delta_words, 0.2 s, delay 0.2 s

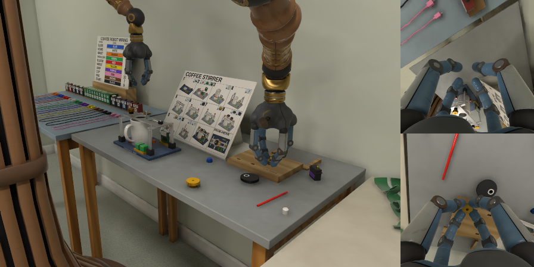R 215 379 913, 1 100 0, -32 0 95, 18, tips 0 -18 178, 18 0 178, 0 19 178, -19 0 178. L -288 245 1539, 0 100 1, 50 -1 87, 36, tips 0 28 179, 28 0 179, 0 -27 179, -28 0 178. Base. Camera 452, 0 31 95, 100 -1 0

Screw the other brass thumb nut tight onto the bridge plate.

R left 81 up 25 away 50 ccw 34 tipleft 1 close 15t500515492i479500488m500479488r521500488 L down 1 close 1t500500500i500500500m500500500r500500500 B500500500
